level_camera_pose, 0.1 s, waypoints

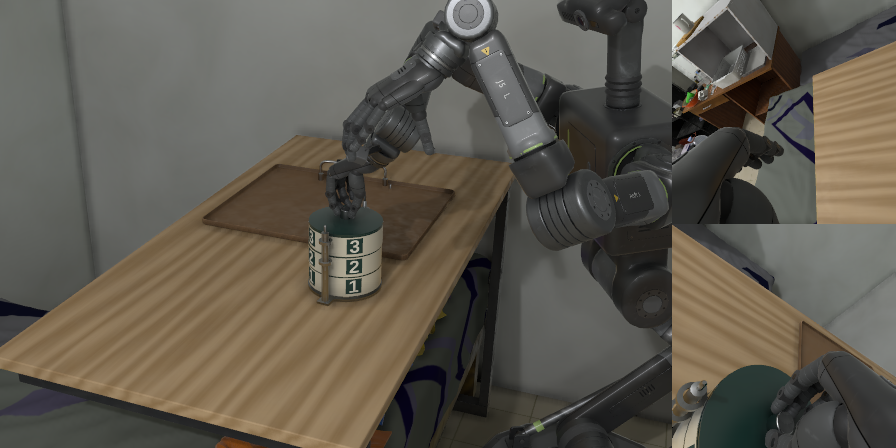R 23 663 1552, -3 100 6, -82 -5 57, 15, tips 15 32 124, 21 61 125, 4 63 125, -12 56 122, -27 59 109. L 83 409 1191, 0 100 0, 100 0 8, 96, tips 15 12 123, 21 -106 124, 4 -106 125, -13 -107 122, -28 -104 102. Base. Camera 832, 0 41 91, 100 -1 0
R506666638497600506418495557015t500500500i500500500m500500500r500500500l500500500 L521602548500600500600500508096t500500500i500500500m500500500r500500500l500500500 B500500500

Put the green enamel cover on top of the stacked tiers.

R506665638497600506418495557022t500497500i500504500m500504500r500504500l500504500 L521602548500600500600500509096
